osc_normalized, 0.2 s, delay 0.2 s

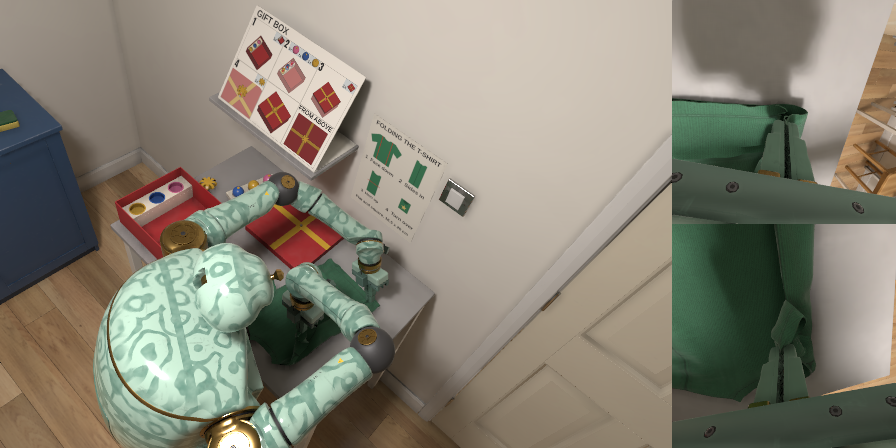R 360 76 865, 4 -13 -99, 42 -90 13, 3. L 611 127 817, 9 -33 -94, 29 -89 34, 2. Base. Camera 20 -467 2097, 36 53 -77, 91 -38 16

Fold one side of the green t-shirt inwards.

[-0.006, 0.028, -0.022, -0.010, -0.008, -0.013, 0.96, -0.001, 0.005, -0.004, -0.009, -0.009, 0.000, 0.96, 0.000, 0.000, 0.000]
